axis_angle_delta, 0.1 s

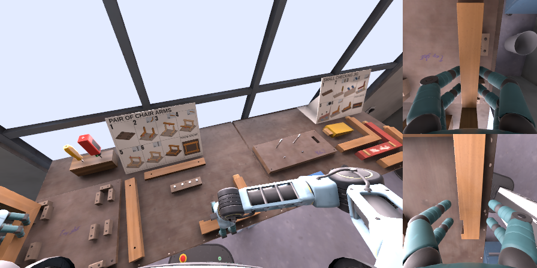R 252 -79 49, 0 0 -100, -96 -29 0, 64, tips 19 -40 131, 19 40 131, -19 40 131, -19 -40 131. L 205 643 110, -6 -4 -100, -29 96 -2, 21, tips 19 18 130, 19 -19 131, -19 -19 131, -19 18 130. Base. Head 0 49. Camera 130 4 707, 66 0 -75, 0 -100 0

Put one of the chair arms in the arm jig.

right position: 0.0 0.0 0.0; thumb: 0.0 0.0 0.0; index: 0.0 0.0 0.0; middle: 0.0 0.1 0.0; ring: 0.0 0.0 0.0
left position: -0.5 0.7 -1.6; rotation: 0.99 0.09 0.15 0.7; gripper: 0.6; thumb: 0.0 -3.1 -1.8; index: 0.0 4.5 -3.3; middle: 0.0 4.5 -3.3; ring: 0.0 -4.4 -3.2
base: 0.0 0.0 0.0
head: 0.2 0.0
